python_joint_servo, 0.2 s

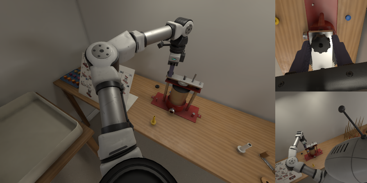R joints -25 113 89 82 67 94 -128, 772 -177 253, -1 0 -100, 94 -34 -1, 39. Torso joints 602. Base. Camera 252 1 616, 71 1 -70, 1 -100 0
arm.servo_j([-0.435, 1.964, 1.559, 1.430, 1.174, 1.646, -2.233])
arm.gripper.move(0.039)
torso.move(0.602)
base.move(0.000, 0.000, 0.000)

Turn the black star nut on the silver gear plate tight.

arm.servo_j([-0.432, 2.012, 1.616, 1.426, 1.118, 1.606, -2.709])
